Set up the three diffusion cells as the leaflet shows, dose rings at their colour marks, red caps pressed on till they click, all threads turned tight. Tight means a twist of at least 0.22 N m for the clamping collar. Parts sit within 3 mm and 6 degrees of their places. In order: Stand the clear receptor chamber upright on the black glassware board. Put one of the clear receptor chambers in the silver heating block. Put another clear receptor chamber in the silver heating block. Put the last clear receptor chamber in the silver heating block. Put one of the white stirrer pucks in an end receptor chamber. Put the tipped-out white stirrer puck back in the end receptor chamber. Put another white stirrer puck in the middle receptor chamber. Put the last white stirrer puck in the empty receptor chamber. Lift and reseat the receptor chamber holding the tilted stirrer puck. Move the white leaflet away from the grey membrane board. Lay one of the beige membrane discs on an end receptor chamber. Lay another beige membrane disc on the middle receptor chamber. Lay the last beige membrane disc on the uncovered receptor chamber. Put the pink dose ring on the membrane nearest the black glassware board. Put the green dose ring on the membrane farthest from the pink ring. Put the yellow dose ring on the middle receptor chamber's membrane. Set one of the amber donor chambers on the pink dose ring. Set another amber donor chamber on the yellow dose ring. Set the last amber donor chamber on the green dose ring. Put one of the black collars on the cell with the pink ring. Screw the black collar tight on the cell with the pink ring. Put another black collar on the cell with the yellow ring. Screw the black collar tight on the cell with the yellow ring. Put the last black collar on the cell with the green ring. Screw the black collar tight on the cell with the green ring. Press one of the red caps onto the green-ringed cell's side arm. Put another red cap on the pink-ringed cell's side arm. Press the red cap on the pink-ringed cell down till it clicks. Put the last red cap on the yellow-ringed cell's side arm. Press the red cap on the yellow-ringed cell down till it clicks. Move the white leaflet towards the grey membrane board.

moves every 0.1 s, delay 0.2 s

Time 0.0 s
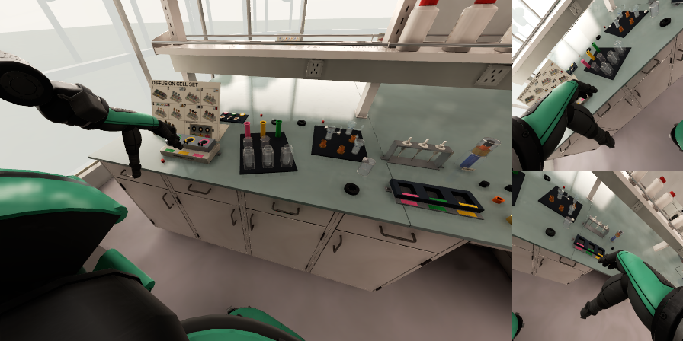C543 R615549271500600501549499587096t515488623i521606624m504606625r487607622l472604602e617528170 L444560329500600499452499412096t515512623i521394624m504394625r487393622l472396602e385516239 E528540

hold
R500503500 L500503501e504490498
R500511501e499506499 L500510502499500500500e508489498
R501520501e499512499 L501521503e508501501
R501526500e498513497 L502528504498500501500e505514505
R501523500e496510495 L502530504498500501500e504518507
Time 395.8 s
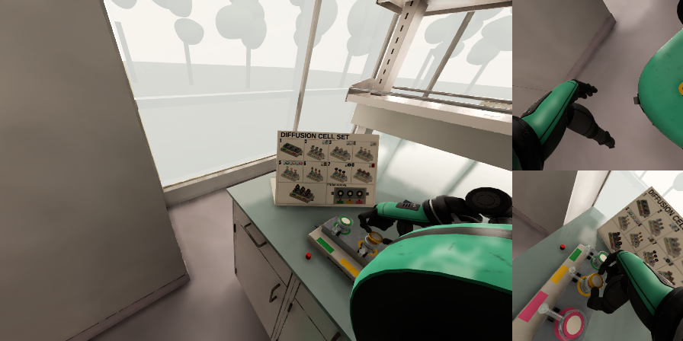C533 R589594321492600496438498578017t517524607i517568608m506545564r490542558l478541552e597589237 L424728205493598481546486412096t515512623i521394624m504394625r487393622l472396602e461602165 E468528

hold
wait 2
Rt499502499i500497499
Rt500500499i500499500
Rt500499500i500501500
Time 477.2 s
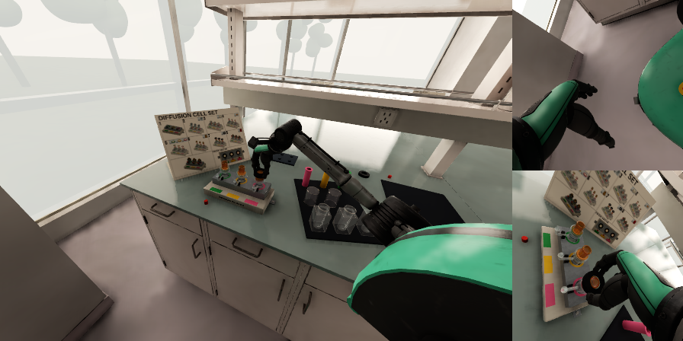C533 R513587388500600500454500589045t515516624i524576625m507575625r490543556l478542551e583569312 L424728205493598481546486412096t515512623i521394624m504394625r487393622l472396602e461602165 E468528

R500506500
R500506499
R500506499
R500505500
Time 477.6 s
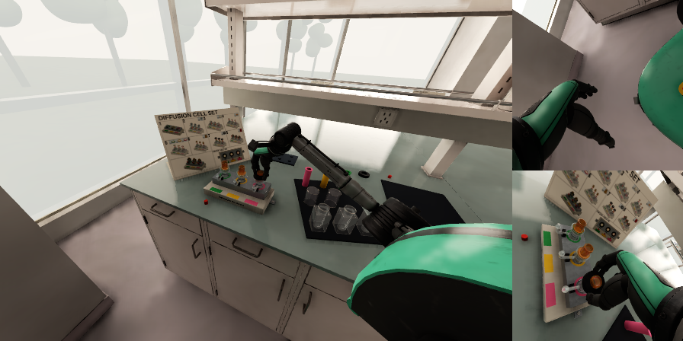C533 R513590388500600500454500589045t515516624i524576625m507575625r490543556l478542551e583570311 L424728205493598481546486412096t515512623i521394624m504394625r487393622l472396602e461602165 E468528

R500504500
R500503500
R500499500500500500500
hold
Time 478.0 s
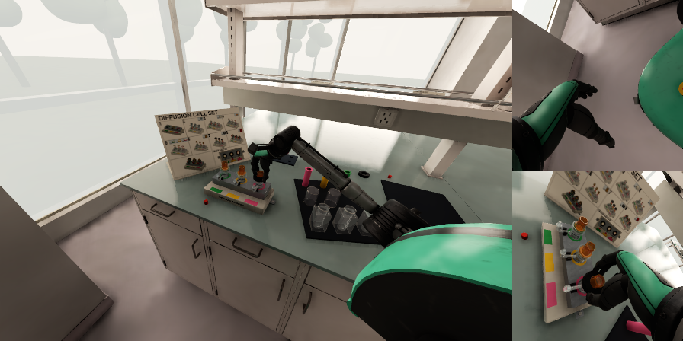C533 R513591388500600501454499589045t515516624i524576625m507575625r490543556l478542551e583570311 L424728205493598481546486412096t515512623i521394624m504394625r487393622l472396602e461602165 E468528

hold
hold
hold
R500500500
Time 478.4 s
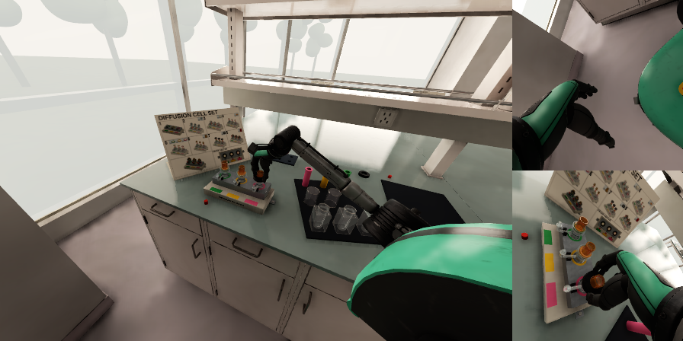C533 R513591387500600501454499589045t515516624i524576625m507575625r490543556l478542551e583570311 L424728205493598481546486412096t515512623i521394624m504394625r487393622l472396602e461602165 E468528

R500500500500510500500
R500500500500529500500
R500500501500542500500
R500500501500547500500
R500500501500548500500
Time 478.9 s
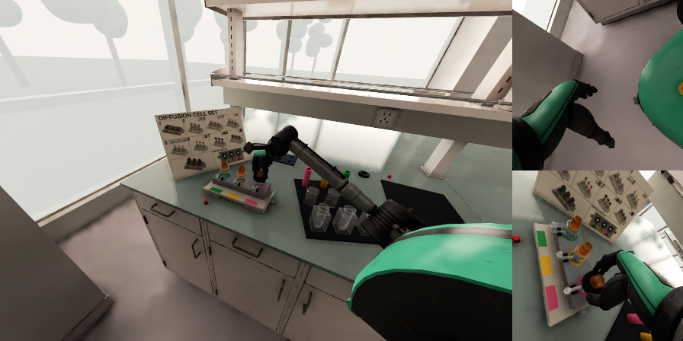C533 R513591388500600501470499596045t515516624i524576625m507575625r490543556l478542551e581571311 L424728205493598481546486412096t515512623i521394624m504394625r487393622l472396602e461602165 E468528

R500500501500549500500
R501500501500539500500
R500500500500520499500
R501500500500506499500
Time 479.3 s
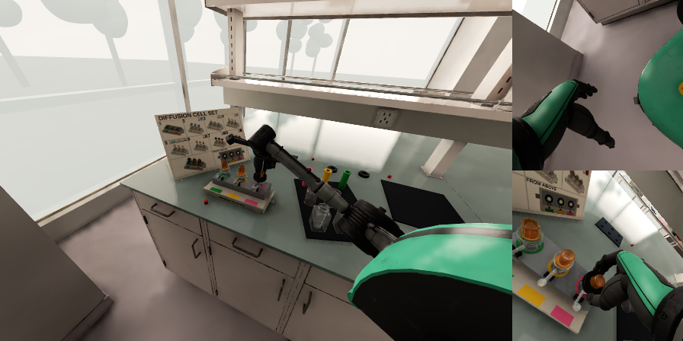C533 R513591388499600501537500593045t514516624i524576625m507575625r490543556l478542551e567574315 L424728205493598481546486412096t515512623i521394624m504394625r487393622l472396602e461602165 E468528

Rt503523496
hold
R500500501
Rt501511499i499495500m500494499
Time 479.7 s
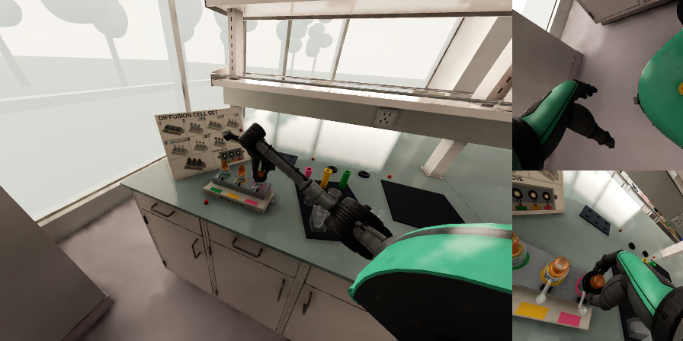C533 R514591388500600501553500585045t515516624i524576625m507575625r490543556l478542551e563574316 L424728205493598481546486412096t515512623i521394624m504394625r487393622l472396602e461602165 E468528

R500500501500499500500t499500500i500500501m500499500
R500500501501487500500t500499500i500501500m500501500
R500501500501467500500t500499500i500502500m500502500
R501501499500452499500t500499500i500503500m500503500e543494490
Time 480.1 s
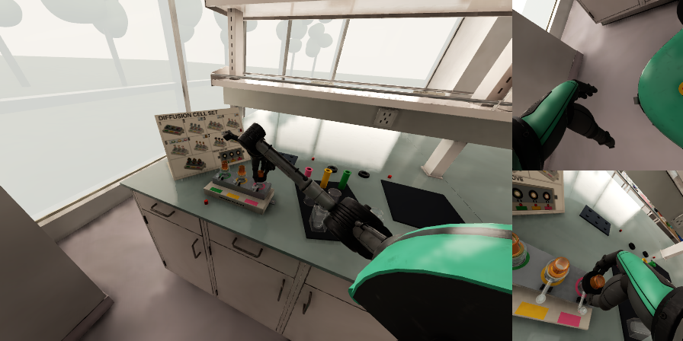C533 R514591388500600500552500585046t514514624i524576626m507575626r490543556l478542551e563574316 L424728205493598481546486412096t515512623i521394624m504394625r487393622l472396602e461602165 E468528

R501500499500446499500t500499500i500503500m500503500
R500499499500446500500t500498500i500503500m500503500
R499499499500446501500t500499500m500503500r500499502l500499501
R499499499500446501500r500498506l501498506
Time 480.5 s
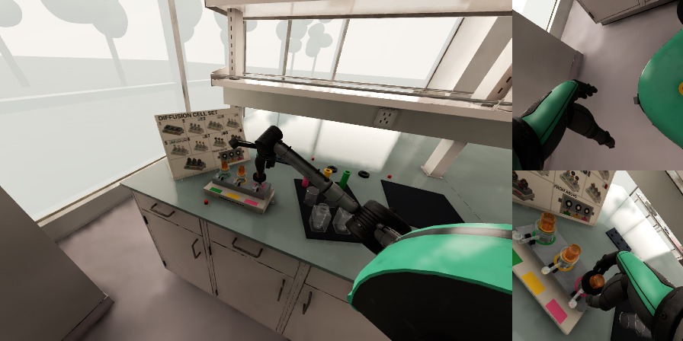C533 R513592388501600500487500599052t515512624i524579626m507579626r490543556l478542551e580571312 L424728205493598481546486412096t515512623i521394624m504394625r487393622l472396602e461602165 E468528

R500499499500446501500t500501500r500499504l500499504
R500499500500446501500r500499506l500499503
R500499500501446501500r500499505l500500502
R500499500500446501500r500499503
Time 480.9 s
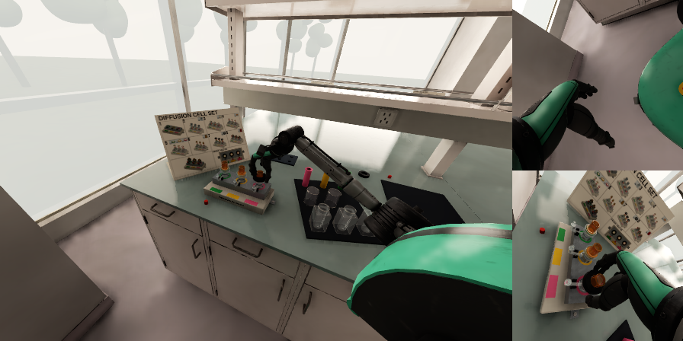C533 R513592387501600500422501563054t515512624i524581626m507581625r490542561l478540555e582568313 L424728205493598481546486412096t515512623i521394624m504394625r487393622l472396602e461602165 E468528

R500499500500446500500r500499501l501500502
R499499500500446500500r500500501
R500500500501446500500l501500501
R500499499501457500500l500500501
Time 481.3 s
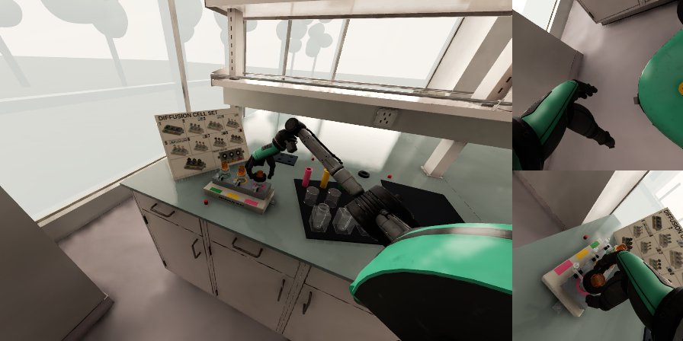C533 R513592387500600501400500490054t515512624i524581626m507582625r490540565l478539557e567562321 L424728205493598481546486412096t515512623i521394624m504394625r487393622l472396602e461602165 E468528

R500498499500478499500l500500501
hold
Rl500500501
hold
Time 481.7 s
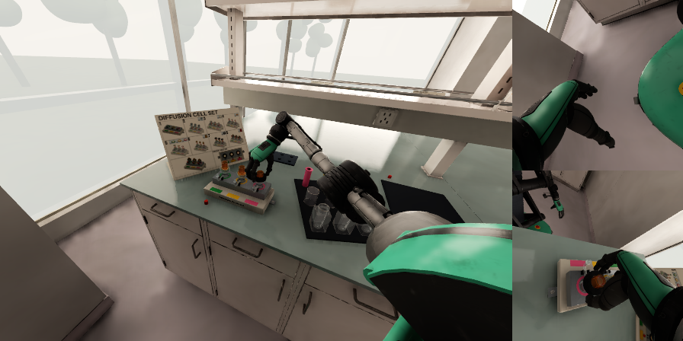C533 R513591387499600501416500445054t515512624i524581626m507582625r490541566l478539559e556553326 L424728205493598481546486412096t515512623i521394624m504394625r487393622l472396602e461602165 E468528

hold
hold
hold
R500500500
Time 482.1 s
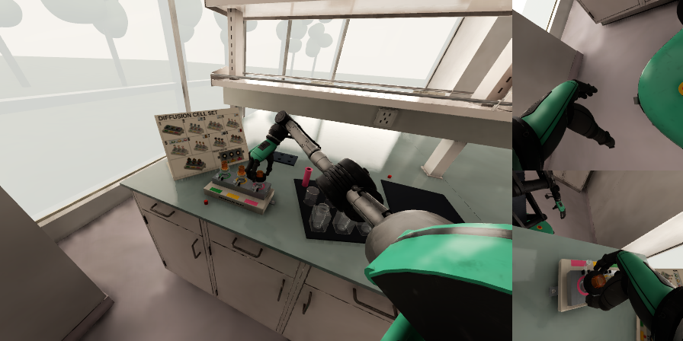C533 R513591387500600501416500445054t515512624i524581626m507582625r490541566l478539559e555554326 L424728205493598481546486412096t515512623i521394624m504394625r487393622l472396602e461602165 E468528

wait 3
R499499500t500505500i500495499m500495500
R498499500500505500500
R498499500500522500500t500505500i500495500m500495500
R500500500500540500500i500498500m500498499
R501499500499550501500t502515498i499494499m499494498r500500498l501500498
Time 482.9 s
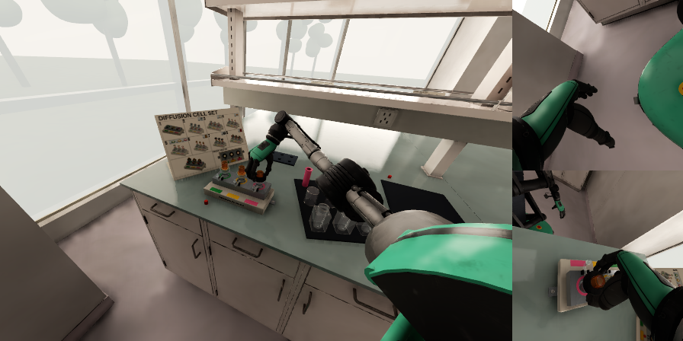C533 R513591387500600501415500448048t515515624i524578625m507578626r490541566l478539559e556554325 L424728205493598481546486412096t515512623i521394624m504394625r487393622l472396602e461602165 E468528

R500499500500553502500t503525495i499489498m499489497r500500497
R499499500500554501500t503528494i498488498m499487497r500500497l501500497
R499499499500554501500t503528493i498486497m500486496r500500497
R499500500500554501500i498485497m500486496r500500497l500500498
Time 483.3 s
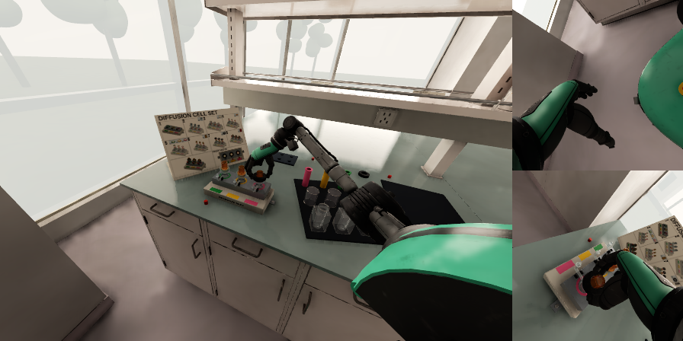C533 R513591387501600501402501519045t515517624i524576625m506577625r490541564l479539558e577567315 L424728205493598481546486412096t515512623i521394624m504394625r487393622l472396602e461602165 E468528

R499500500500554501500r500500497l500500498
R499500500500554501500i499486498r500500497l500501498
R500500501500554501500t503526494i498487498m500487497l501501498
R500500501500554500500t503524495m500488497r500501497l500501498
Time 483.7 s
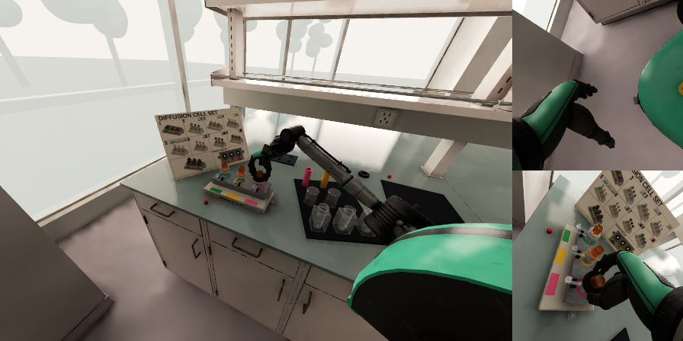C533 R513591388500600500442500582044t514517624i524576625m506577625r490540560l479540555e583569311 L424728205493598481546486412096t515512623i521394624m504394625r487393622l472396602e461602165 E468528

R500500502499554500500t503522495i498489498m500489497l500501498
R500500502499555499500t503521496
R500500501499553499500t502520496i499490498m500490497r500501499l500501499
R500499500500535499500m500491498
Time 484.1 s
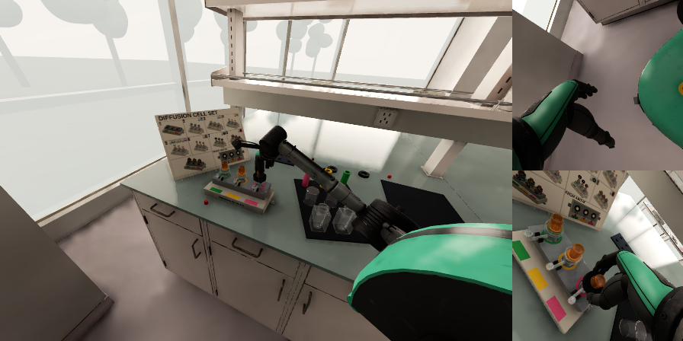C533 R513591388499600500515500599045t514517624i524576625m506577625r490541557l478541552e571573315 L424728205493598481546486412096t515512623i521394624m504394625r487393622l472396602e461602165 E468528

R500499500500515499500r499501499
Rt503521496m500490498r499501499
hold
R500500500500500499500
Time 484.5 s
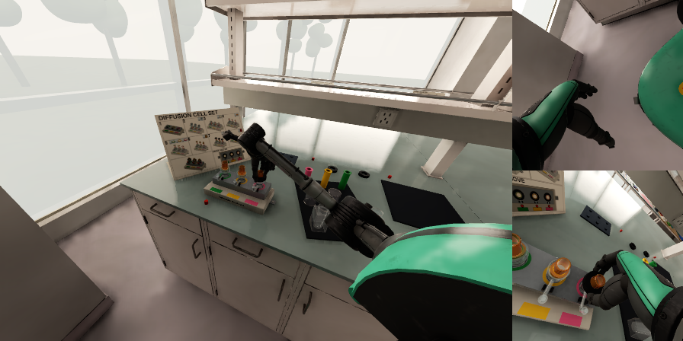C533 R513591388499600501553500585045t514516624i524576625m506577625r490542556l478542551e563573316 L424728205493598481546486412096t515512623i521394624m504394625r487393622l472396602e461602165 E468528

hold
Rt502518497i499492499m500492498
R501499500500499500500t501507499i499497499m500497499
R501499500500496500500t500499500i500501500m500501500
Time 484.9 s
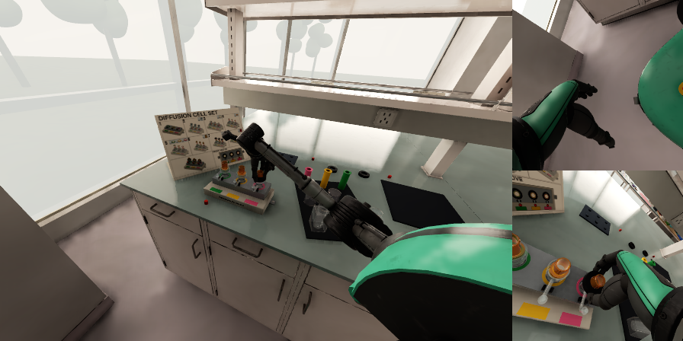C533 R513591388500600500554500584045t514516624i524576625m506576625r490543556l478542551e562573317 L424728205493598481546486412096t515512623i521394624m504394625r487393622l472396602e461602165 E468528

R500500500500480500500t500499500i500501500m500501500e521497497
R499500500500460500500t500499500i500502500m500502500
R500500499500449500500t500499500i500502500m500502500
R501500499500446500500t499497500i500504500m500504500
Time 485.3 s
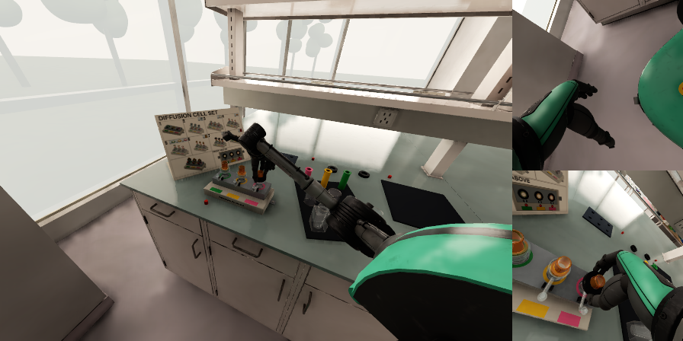C533 R513591388500600500537500593049t515514624i524577625m506578626r490543556l478542551e570572315 L424728205493598481546486412096t515512623i521394624m504394625r487393622l472396602e461602165 E468528

R500499499500445501500m500503500
R499499499500445501500t500498500r500500501l500500501
R500499499501446501500t501500500r500500503l501498503
R500499500501446501500t501501500r500499503l501497504
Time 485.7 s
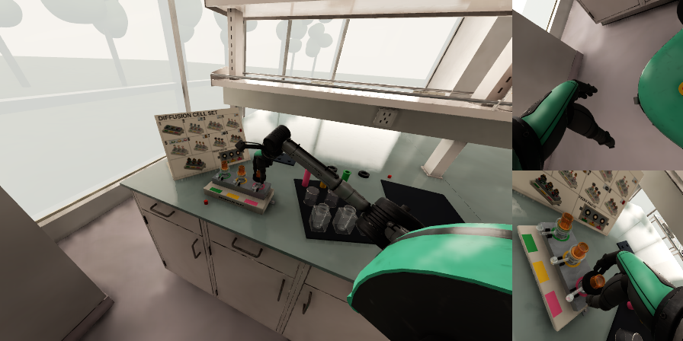C533 R513591388501600500462501592055t514511624i524581625m506582626r490543556l478542551e583569312 L424728205493598481546486412096t515512623i521394624m504394625r487393622l472396602e461602165 E468528

R500499500500446501500m500499500r500498506l500499504
R500499500500446501500l500500503
R500499500500446501500r500500504l500500503
R500499500500446500500r500500502
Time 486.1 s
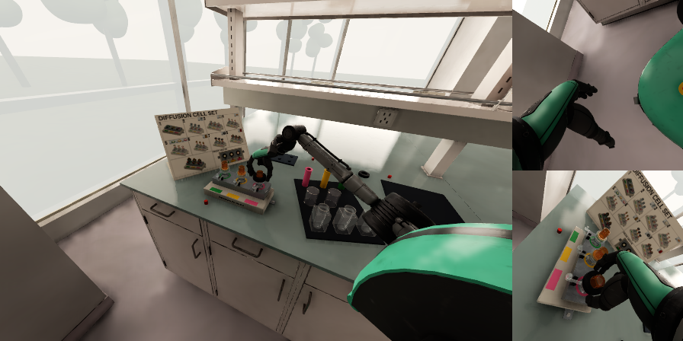C533 R513591387501600500413501549055t515512624i524581625m506582626r490541560l478540555e582567313 L424728205493598481546486412096t515512623i521394624m504394625r487393622l472396602e461602165 E468528

R499500499500446500500r500500502
R499500500500449500500r500500502l501500501
R500499499500465500500
R500498499500484499500r500500501l501500501
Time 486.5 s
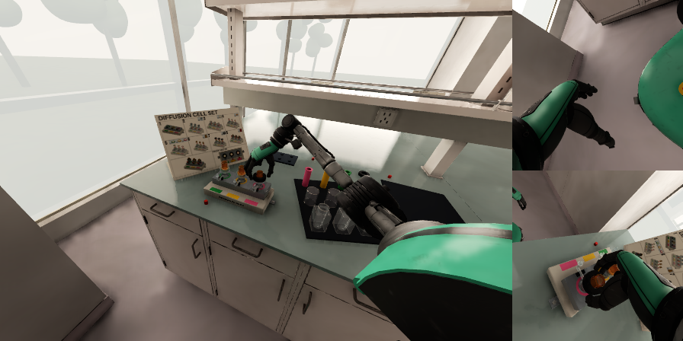C533 R513591387500600500403500474054t515512624i524581625m506581626r490541564l478540558e565560322 L424728205493598481546486412096t515512623i521394624m504394625r487393622l472396602e461602165 E468528

hold
hold
hold
hold
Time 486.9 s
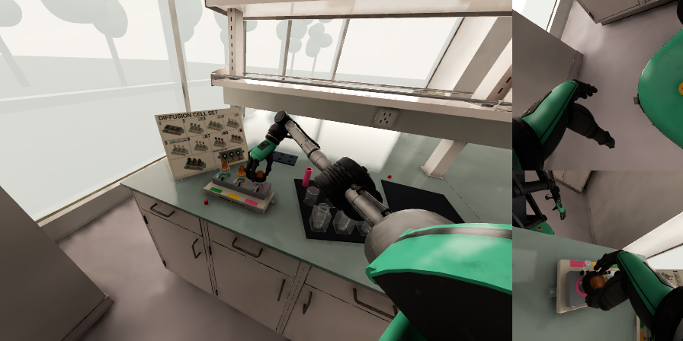C533 R513591387499600500417500445054t515512624i524581625m506581626r490541566l479540559e555553326 L424728205493598481546486412096t515512623i521394624m504394625r487393622l472396602e461602165 E468528

R501500500500501500500t500505500i500495500m500495500
R501500501500506499500
R501500501500522499500t500505500i500495500m500495500
R500500501501540500500i500498500m500498499
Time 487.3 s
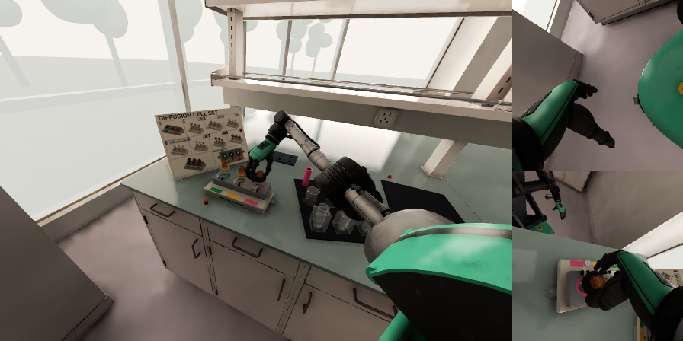C533 R513591387500600500416500446049t515514624i524578625m506578626r490541566l479540559e556553326 L424728205493598481546486412096t515512623i521394624m504394625r487393622l472396602e461602165 E468528

R501500500500551501500t501514498i499494499m500493498r500500498l500500498
R500500500500554501500t502524495i498489498m500489497r500500497
R499500500500554501500t503527494i498487498m500487497r500500497l500500497
R499500500500554501500t503528493i498485497m500485496r500500497
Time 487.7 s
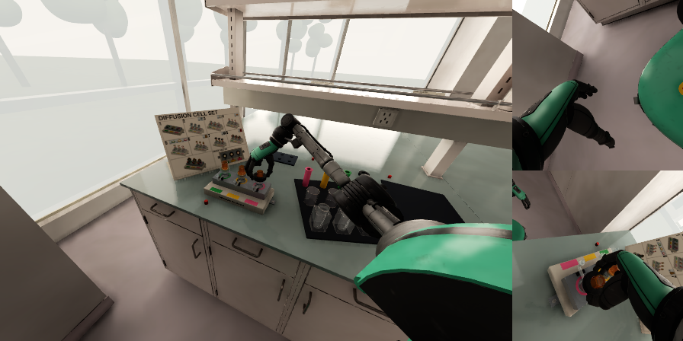C533 R513591388501600500400501500045t515516624i524577625m506577625r490541565l479540558e573565318 L424728205493598481546486412096t515512623i521394624m504394625r487393622l472396602e461602165 E468528

R499500500500554501500r500500497l501501498
R499500500500554501500r500500497l501501498
R499500500501554501500t502526494i498486498m500486496r500500497l500501498
R500500500500554500500t502525495i499487498m500487497l500500498
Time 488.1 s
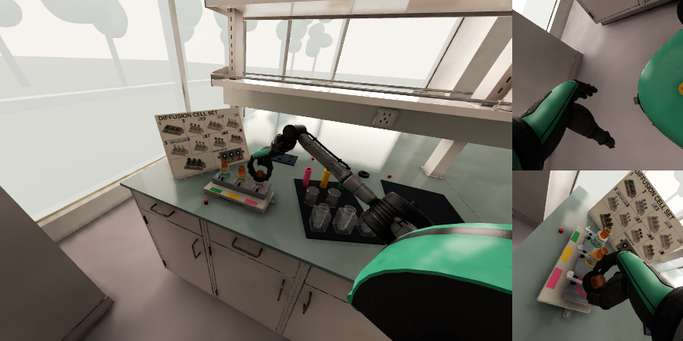C533 R513591388501600500422501562044t515517624i524576625m506576625r490540562l479540556e583567313 L424728205493598481546486412096t515512623i521394624m504394625r487393622l472396602e461602165 E468528

R500500501500554500500t502523495i499488498m500488497r500501497l500500498
R500500502500555500500t502522495i499490498m500489497l500501498
R500500502500555499500t502520496i498491498m500491497l500501498
R500500501500552499500t502519497i498492499m500491498r500501499e455502513
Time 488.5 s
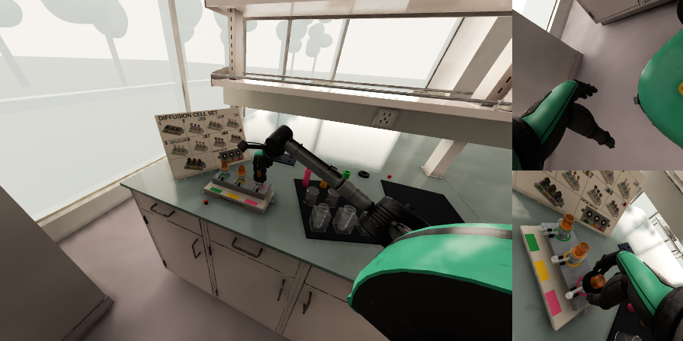C533 R513591388500600500497500600044t514516624i525575625m506576625r490541558l478541553e576571314 L424728205493598481546486412096t515512623i521394624m504394625r487393622l472396602e461602165 E468528

R500500501500535499500
R500500501500515499500t503522496i499491499m500491498r500501499
R501500500
Rt503521496i499491498
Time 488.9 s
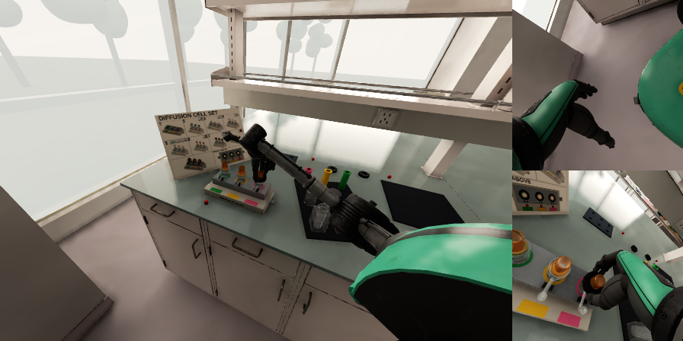C533 R513592388499600501553500585045t514516624i524575626m506575625r490542556l478542551e564572317 L424728205493598481546486412096t515512623i521394624m504394625r487393622l472396602e461602165 E468528

Rr499501500
hold
Rt502517497i499493499m500493498
Rt501506500i499497500m500497500r501500500
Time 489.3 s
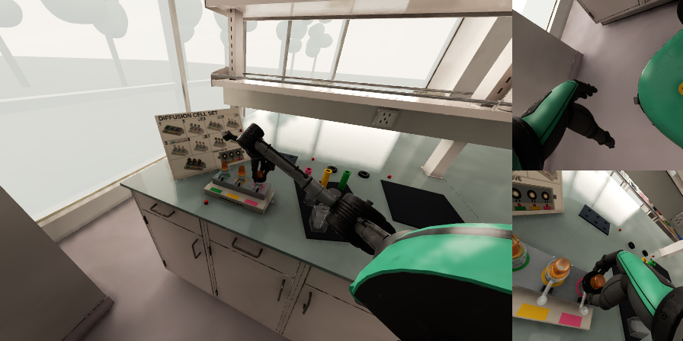C533 R513592388500600501554500584045t515516624i524575625m506575625r490543556l478542551e564572317 L424728205493598481546486412096t515512623i521394624m504394625r487393622l472396602e461602165 E468528

R500500501500497500500t500499500i500501500m500501500
R500500501500479500500t500499500i500501500m500501500
R500500500500460499500t500499500i500502500m500502500
R501500499500449499500t500499500i500503500m500503500
R501500498500446500500t500497500i500504500m500504500
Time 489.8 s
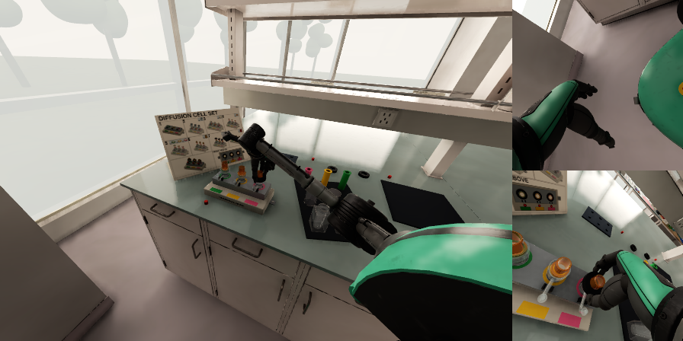C533 R513592388500600500544500590048t515513624i524576626m506577626r491543556l478542551e566572317 L424728205493598481546486412096t515512623i521394624m504394625r487393622l472396602e461602165 E468528

R500500498500445501500
R499499499500445501500i500502500r500499500
R499499500500445501500t500501500r499499502l500499501
R500499500500446501500t500502500r499498506l500498505
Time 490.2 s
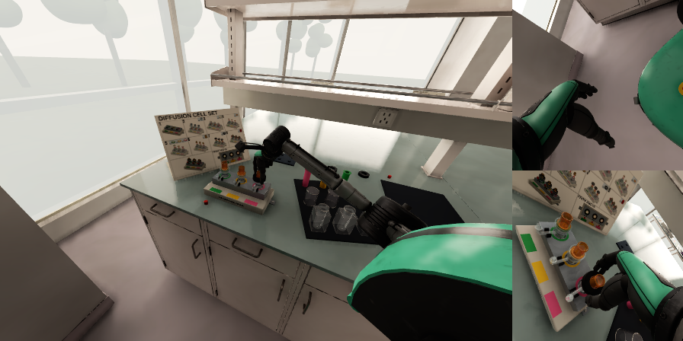C533 R513592388501600500463500593055t515510624i524580626m506581626r491543556l478542551e583568312 L424728205493598481546486412096t515512623i521394624m504394625r487393622l472396602e461602165 E468528

R500499500500446501500r499500505l500499504
R500499500500446501500r500499503
R500499499500445501500r500500502l501498503
R500499499500445500500r500500502l501498503
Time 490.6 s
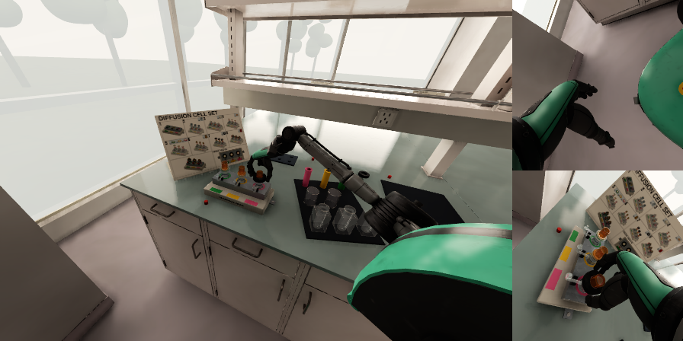C533 R513592388502600500413501549054t515512625i524581626m506581626r490541561l478540555e582566314 L424728205493598481546486412096t515512623i521394624m504394625r487393622l472396602e461602165 E468528

R499499500500447500500r500500502
R499500500500449500500r500500502l501500501
R500499499500465499500r500500502l500501501
R500498499500484499500
